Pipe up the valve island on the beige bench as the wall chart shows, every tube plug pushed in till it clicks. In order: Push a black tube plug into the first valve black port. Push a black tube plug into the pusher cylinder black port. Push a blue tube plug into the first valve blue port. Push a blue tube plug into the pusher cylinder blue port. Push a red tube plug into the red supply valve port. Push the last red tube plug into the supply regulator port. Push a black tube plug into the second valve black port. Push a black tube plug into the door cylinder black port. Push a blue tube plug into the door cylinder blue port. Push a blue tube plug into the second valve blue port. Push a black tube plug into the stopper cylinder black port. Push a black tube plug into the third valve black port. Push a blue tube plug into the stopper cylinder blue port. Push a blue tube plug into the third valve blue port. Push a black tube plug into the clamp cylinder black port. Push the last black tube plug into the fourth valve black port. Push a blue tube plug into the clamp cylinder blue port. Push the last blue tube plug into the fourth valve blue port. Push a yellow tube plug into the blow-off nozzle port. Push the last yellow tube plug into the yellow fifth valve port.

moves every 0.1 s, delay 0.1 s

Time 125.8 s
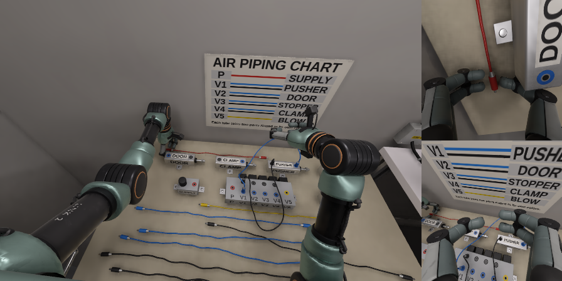C549 R557602350486552584599500517022t500480629i512519630m488518630e558631248 L451670382500600500467500406021t500520629i512481630m488482630e445603303

hold
Lt500496500i500504500m500504500
Lt500495500i500505500m500505500
hold
Li500505500m500505500
Lt500497500i500504500m500504500
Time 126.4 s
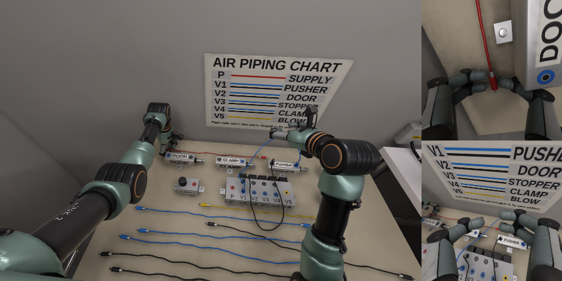C549 R557602350486552584599500517022t500480629i512519630m488518630e558631248 L451670382500600500466500406013t500516629i512486630m488486630e446602303

Li500504501m500504501
Lt500497501i500504501m500504501
Lt500501501i500499501m500504501
Lt500501500i500501500m500499500
Lt500494496i500505497m500504497
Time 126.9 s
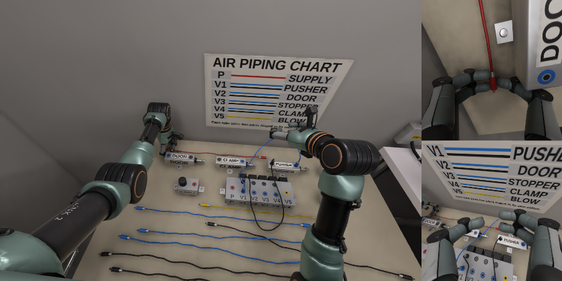C549 R557602350486552584599500517022t500480629i512519630m488518630e558631248 L451670382500600500466500406008t500516629i512489631m488491631e445602303

Lt500487493i500510495m500508495
Lt500483490i500513493m500512493
L501499497m500513493
L503489497499500499500t500484490i500513493
L505475497499499497500
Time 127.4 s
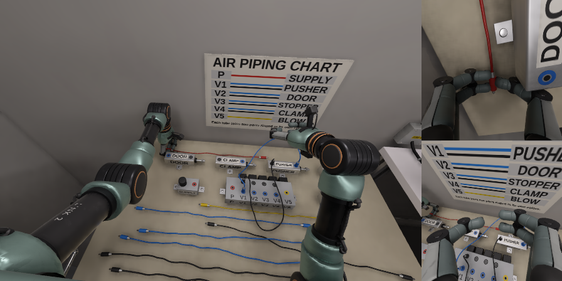C549 R557602350486552584599500517022t500480629i512519630m488518630e558631248 L452670381500600500466500406004t500513628i512491629m488492629e445603302

L504457497498496492500
L500444496496491487500
L485442497496484485500
L472444497496478484500
L469446497497476483500
